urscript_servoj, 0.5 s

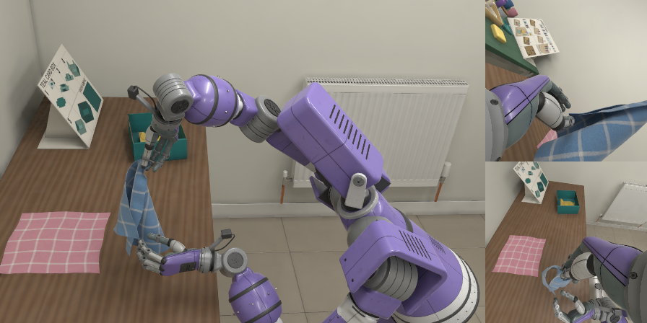R joints 163 2 -99 38 94 -116 143, 629 -79 375, 42 25 -87, -23 -90 -37, 0, tips 14 46 125, 23 51 126, 6 51 128, -13 47 122. L joints 63 7 -42 111 -48 -56 150, 627 -15 184, 79 -59 17, -60 -80 0, 18, tips 15 -30 124, 21 -63 125, 4 -63 125, -13 -65 122. Torso joints 275. Base. Camera 520 969 1051, -10 -84 -54, -99 8 6
servoj([2.8387, 0.0302, -1.7193, 0.6576, 1.6392, -2.0254, 2.4937]) # right
rq_move(255) # right
set_thumb([0.014, 0.046, 0.125]) # right
set_index([0.023, 0.051, 0.126]) # right
set_middle([0.006, 0.051, 0.128]) # right
set_ring([-0.013, 0.047, 0.122]) # right
servoj([1.0971, 0.1215, -0.7378, 1.9374, -0.8292, -0.9823, 2.6132]) # left
rq_move(207) # left
set_thumb([0.015, -0.030, 0.124]) # left
set_index([0.021, -0.063, 0.125]) # left
set_middle([0.004, -0.063, 0.125]) # left
set_ring([-0.013, -0.065, 0.122]) # left
set_torso([0.275])
set_base([0.000, 0.000, 0.0000])

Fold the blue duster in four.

servoj([2.8379, 0.0308, -1.7190, 0.6590, 1.6396, -2.0249, 2.4961]) # right
set_thumb([0.019, 0.079, 0.107]) # right
set_index([0.019, 0.029, 0.115]) # right
set_middle([0.006, 0.037, 0.120]) # right
servoj([1.1343, 0.0736, -0.7477, 1.8610, -0.8802, -1.0067, 2.6391]) # left
rq_move(205) # left
set_thumb([0.015, -0.029, 0.125]) # left
set_index([0.021, -0.064, 0.126]) # left
set_middle([0.004, -0.063, 0.126]) # left
